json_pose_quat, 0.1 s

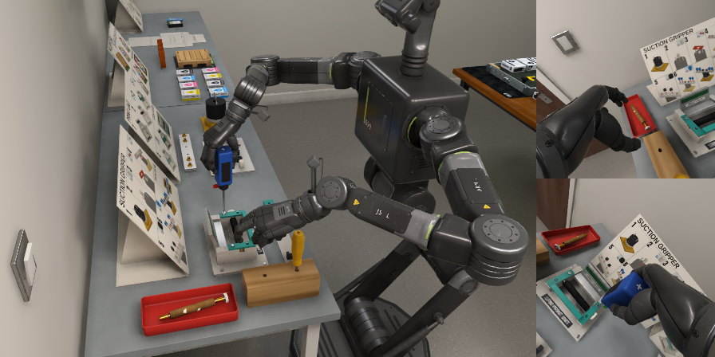R 479 -88 233, -1 1 -100, 94 33 0, 34, tips 25 21 124, 22 72 126, 5 69 125, -10 44 56, -22 42 51. L 445 239 243, 20 -34 -92, -98 0 -21, 76, tips 15 -1 124, 23 -92 125, 6 -93 125, -10 -40 66, -21 -39 59. Base. Camera 643 1067 964, -21 -81 -55, -97 24 2
{"right": {"position": [0.479, -0.088, 0.233], "rotation": [0.007, -0.577, -0.817, -0.003], "gripper": 0.034, "thumb": [0.025, 0.021, 0.124], "index": [0.022, 0.072, 0.126], "middle": [0.005, 0.069, 0.125], "ring": [-0.010, 0.044, 0.056], "little": [-0.022, 0.042, 0.051]}, "left": {"position": [0.445, 0.239, 0.243], "rotation": [0.048, 0.680, -0.706, 0.195], "gripper": 0.076, "thumb": [0.015, -0.001, 0.124], "index": [0.023, -0.092, 0.125], "middle": [0.006, -0.093, 0.125], "ring": [-0.010, -0.040, 0.066], "little": [-0.021, -0.039, 0.059]}, "base": [0.000, 0.000, 0.000]}

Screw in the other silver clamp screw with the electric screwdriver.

{"right": {"position": [0.477, -0.088, 0.228], "rotation": [0.008, -0.577, -0.817, -0.002], "gripper": 0.019, "thumb": [0.024, 0.059, 0.109], "index": [0.021, 0.051, 0.119], "middle": [0.006, 0.052, 0.117], "ring": [-0.010, 0.043, 0.056], "little": [-0.021, 0.041, 0.051]}, "left": {"thumb": [0.015, -0.002, 0.124], "index": [0.023, -0.091, 0.125], "little": [-0.021, -0.039, 0.060]}}
